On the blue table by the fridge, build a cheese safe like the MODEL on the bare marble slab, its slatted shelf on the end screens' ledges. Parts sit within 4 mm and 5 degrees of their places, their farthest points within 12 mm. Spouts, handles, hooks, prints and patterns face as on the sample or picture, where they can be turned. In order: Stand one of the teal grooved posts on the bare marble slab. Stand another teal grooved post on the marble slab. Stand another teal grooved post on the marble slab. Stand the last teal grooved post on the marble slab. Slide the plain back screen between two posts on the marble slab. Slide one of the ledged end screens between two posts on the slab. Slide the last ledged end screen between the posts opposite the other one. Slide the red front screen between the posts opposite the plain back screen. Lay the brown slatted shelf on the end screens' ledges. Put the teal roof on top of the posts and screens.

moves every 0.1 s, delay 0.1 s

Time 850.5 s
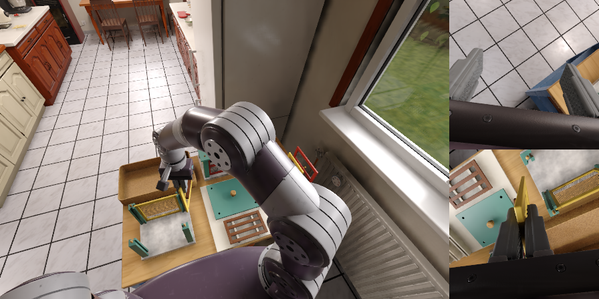C549 R462649334500600492400500497010e505554301 L380664245440574531546499589094e420553229

R481495485499483500500
R484500487499485501500
R490507492500490501500
R496513496500495500500
R500510498500498500500
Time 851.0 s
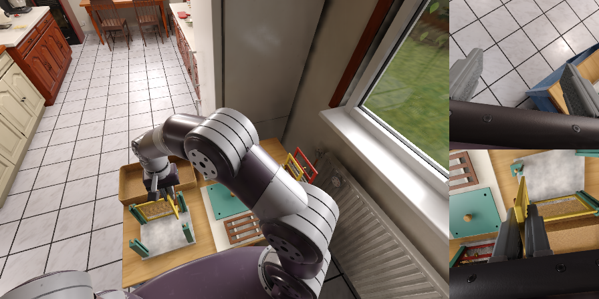C549 R454650328502600493404500472010e499555299 L380665245440574531546499589094e420554229

R501503500
hold
hold
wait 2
R502499500
R503499501
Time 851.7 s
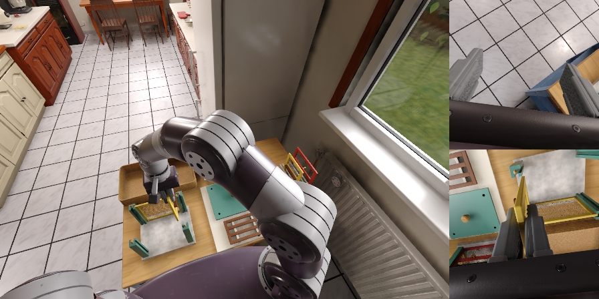C549 R453653327503600493404500471010e498556299 L380665245440574531546499589094e420554229

hold
hold
hold
B500501500
B500507500
B500519500
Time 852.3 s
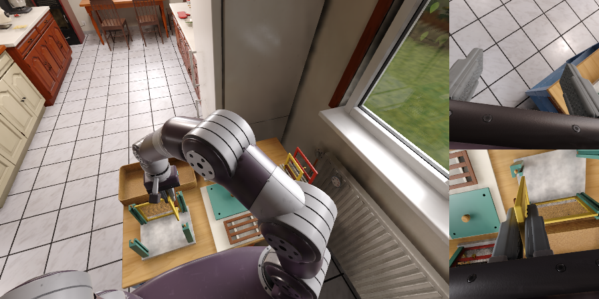C549 R453653327503600492404500471010e498556299 L380665245440574531546499589094e420554229

B500533500
B500543500
R493500497 B499551500
B499554500
B500553500
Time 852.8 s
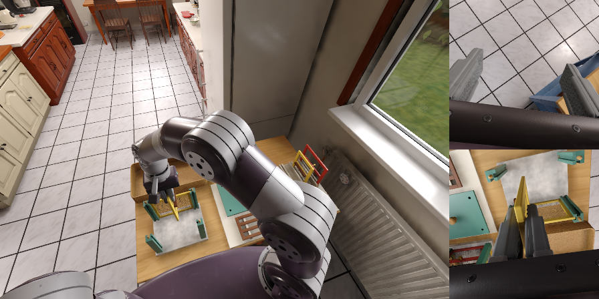C549 R453653327503600492404500471010e497556299 L379665245440574531546499589094e419554229

B500549500
B499541500
B499530500
B500517500
hold
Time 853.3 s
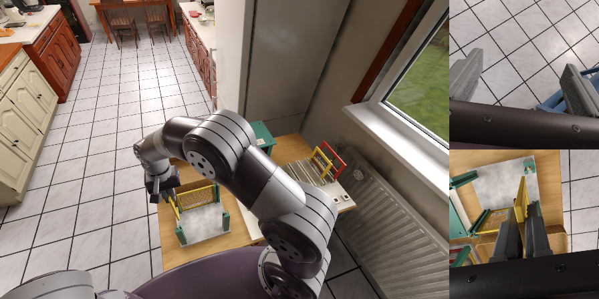C549 R455653328503600493404501471010e500556300 L381666246440574531546499589094e422554230

hold
hold
hold
hold
hold
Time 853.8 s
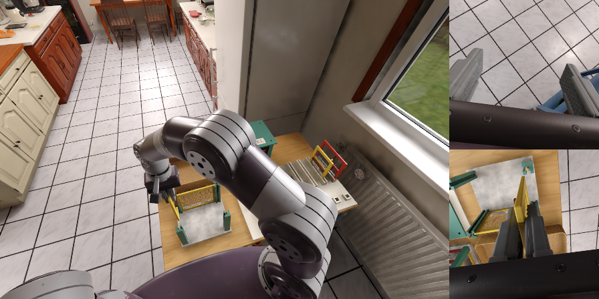C549 R453653327502600492404500471010e497556299 L380665245440573531546500589094e419554229

hold
hold
hold
R501505500500499500500
R498512499499498500500
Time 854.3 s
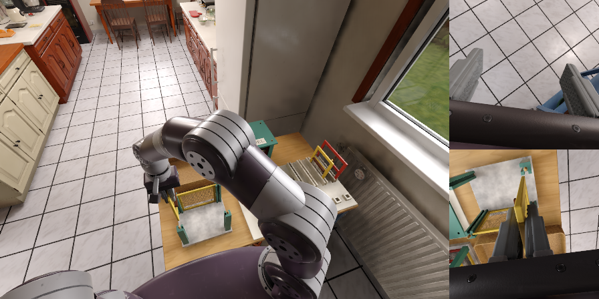C549 R454653327503600492404500471010e498556299 L380665245440574531546499589094e420554229

R498518499
R499521500500499501500
R500518500 L501499500
R502513500
R502506500
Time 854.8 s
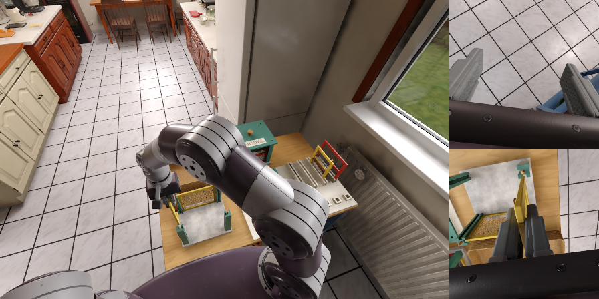C549 R453662327503600492405500468010e495561301 L380665245440574531546499589094e420554229

hold
hold
R500501499
R499503499
R500504500
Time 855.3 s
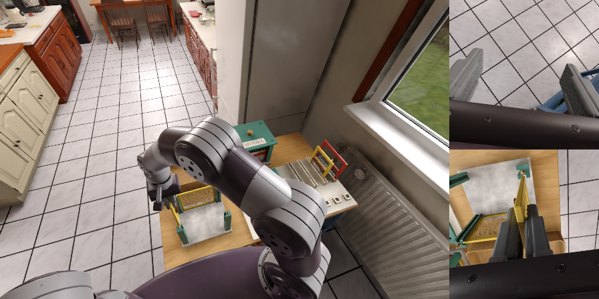C549 R452664327502600492405500469010e494562302 L380665245440574531546499589094e420554229

R501504501
R502505500
R502505500
hold
R501500500
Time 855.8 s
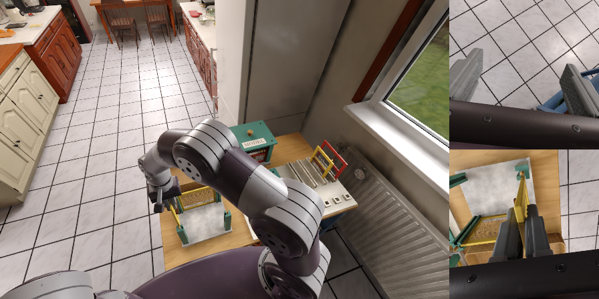C549 R452667327502600492405500469010e492563303 L380665245440574531546499589094e420554229

hold
hold
R501508499
R501517499
R501526500
R501532500
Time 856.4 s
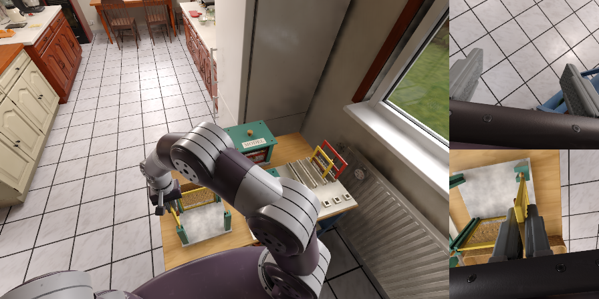C549 R452673327503600492405500469010e491566304 L380665245440574531546499589094e420554229

R500533500
R500533500501501500500
R501534500
R501534499
R501533499
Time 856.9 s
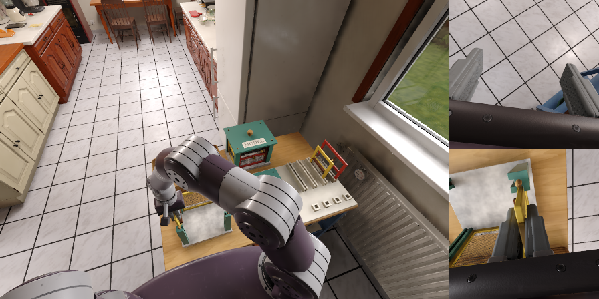C549 R452690327503600492405501469010e485578307 L380665245440574531546499589094e420554229

R501531500
R501525500500500500500
R501519500
R501515500
R502512499
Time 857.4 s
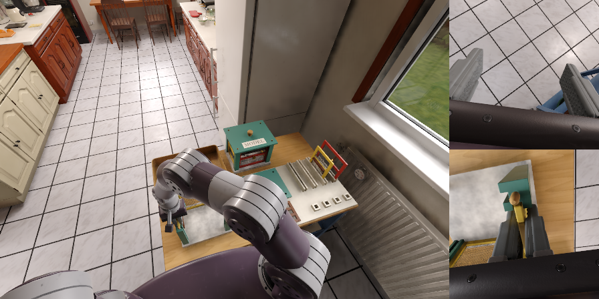C549 R451707327504600492405501469010e481590310 L380665245440574531546499589094e420554229

R501507499
hold
hold
hold
R503503500
R503503500500500500518
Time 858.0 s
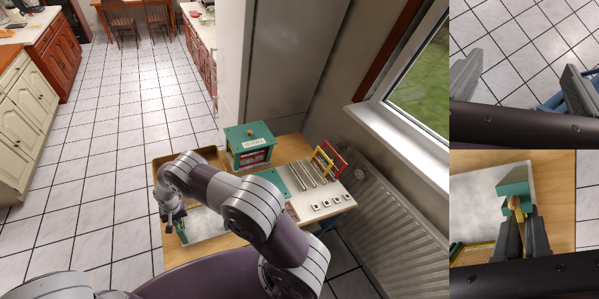C549 R451708327503600492405501469010e480593311 L380665245440574531546499589094e419554229

hold
hold
hold
R501498500
R501493500
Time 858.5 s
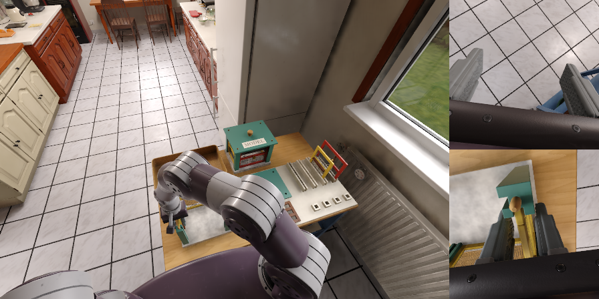C549 R452709327504600492405501469028e480593311 L380665245440574531546499589094e420554229

R501486500
R501476500
R501469501
R501466501
R501467500
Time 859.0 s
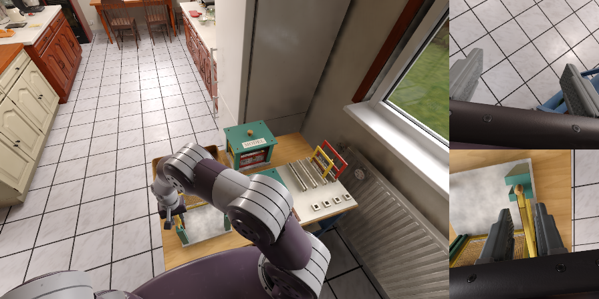C549 R452698327503600492405501469028e482585309 L380665245440574531546499589094e420554229

R500475500
R500484500
R501492500
hold
hold
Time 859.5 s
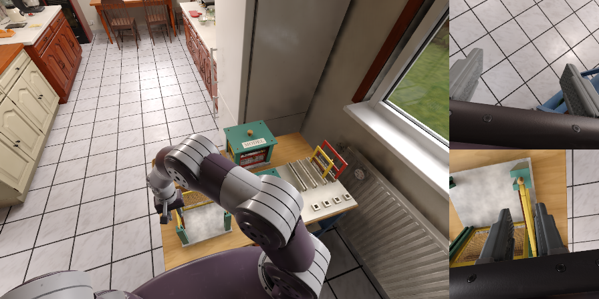C549 R452688327503600492405501469028e485577307 L380665245440574531546499589094e420554229

hold
B500497500
B500489500
B500478500
B500467500
B500456501
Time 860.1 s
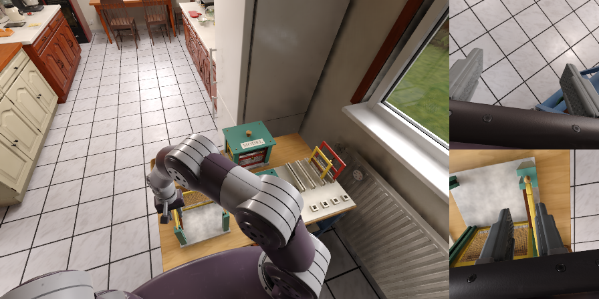C549 R453688328504600492405502469028e488577308 L381666246441574532546499589094e423554230

B501447501
B501442500
B500438500
B500436501
B500436501
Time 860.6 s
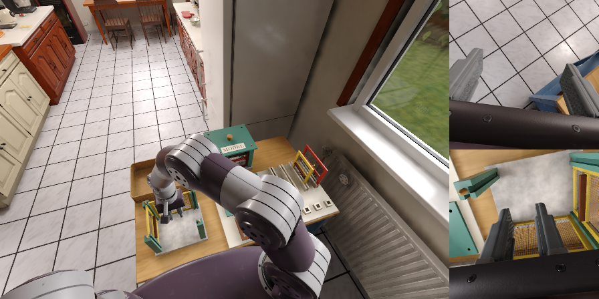C549 R452688327504600492405501469028e485577307 L380665245440574531546499589094e420554229

B500439500
B500443500
B500450500
B500458500
B501469500
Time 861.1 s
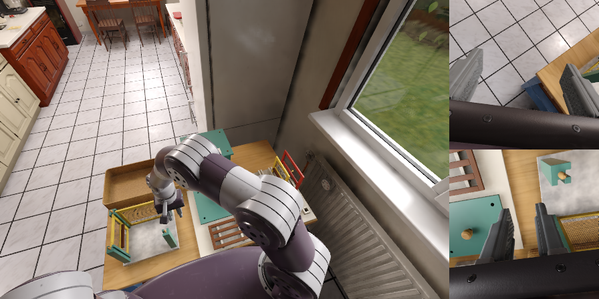C549 R451688327503600492405501469028e484577307 L379665245440574531546500589094e418554229

B501480501
B500491501
R497500499
hold
hold
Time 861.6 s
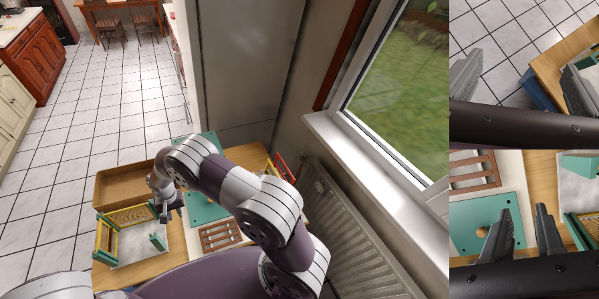C549 R451688327503600492405501469028e484577307 L380665245440574531546500589094e419554229

hold
hold
hold
hold
hold
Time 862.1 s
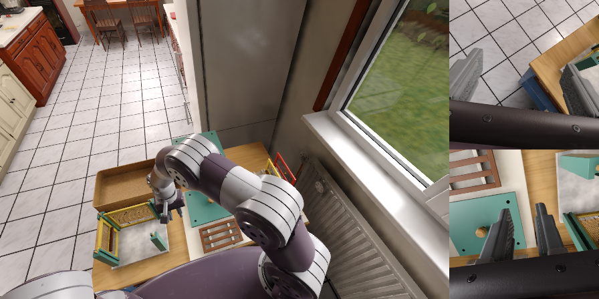C549 R452688328503600492405501469028e485577307 L380665245440574531546499589094e420554229

R506500502500504500500
R513500506499509500500
R519500510498514500500
R522500512498517500500
R523500512498519500500
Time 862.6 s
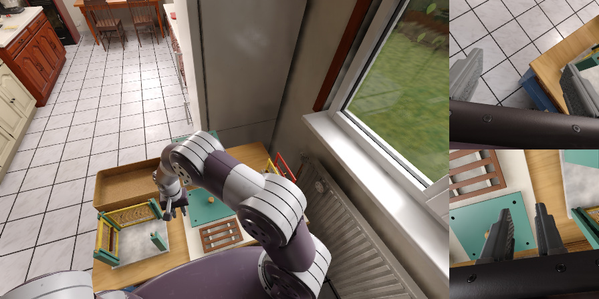C549 R456689330502599490402501482028e488576310 L380665245440574531546499589094e420554229

R523501512498519499500
R523501511498518499500
R523500512498518500500
R523500512498519501500
R523501512498519501500
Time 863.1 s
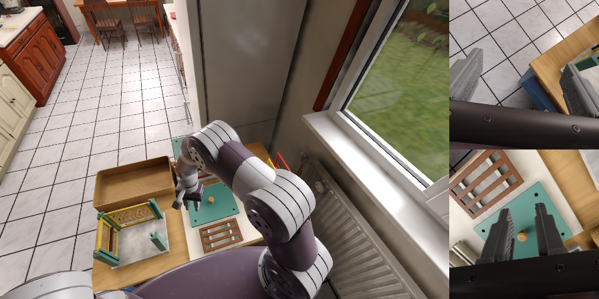C549 R469689337498599486401501517028e496575317 L380665245440574531546499589094e420554229

R523501513498518500500
R523501513498518500500
R523501512498519501500
R522501512498519501500
R522500513499518501500
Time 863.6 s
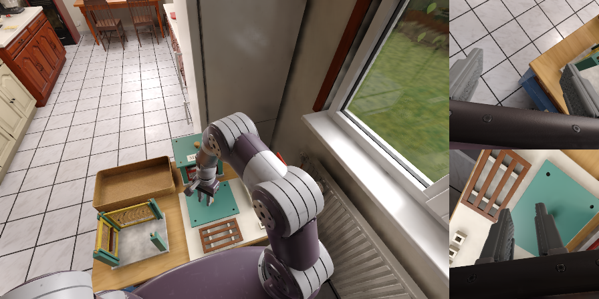C549 R481690344491598483414501551028e505575323 L380665245440574531546499589094e420554229

R522500513499518501503
R522500513499518502500
R522501513499518502500
R523501513499519502500
R523501513499519501500
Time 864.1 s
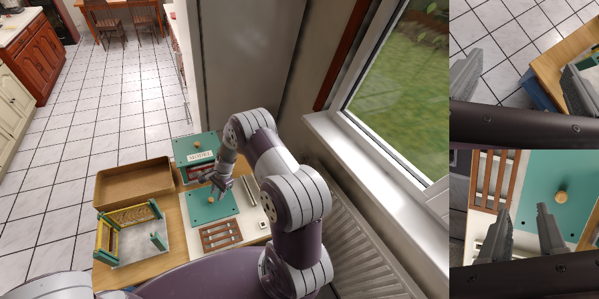C549 R493690351482597485437500578031e516575327 L380665245440574531546499589094e419554229

R522500513499518501500
R521500514499518502500
R522501514499519502500
R523501514500519502500
R522501514500518502500
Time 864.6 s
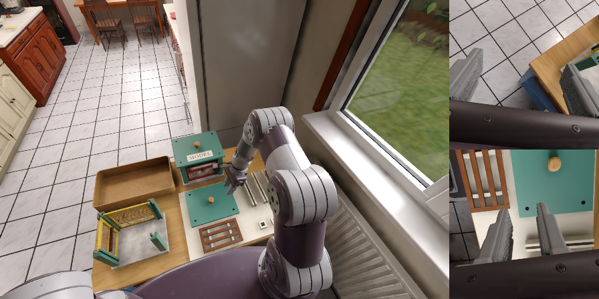C549 R505691359473596491469500595031e526576330 L380665245440574531546499589094e419554229

R522500514500518502500
R522500514501518502500
R522501514501518502500
R522501514501519502500
R523501514501519502500
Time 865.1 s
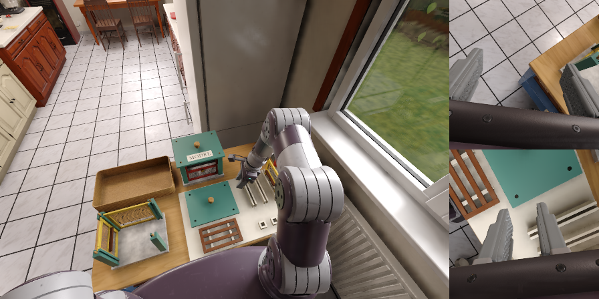C549 R516692366468595500500499600031e536577332 L380665245440574531546499589094e419554229

R523500515501518502500
R523500515501518502500
R523501515501519502500
R523501515501519502500
R523500514502518502500
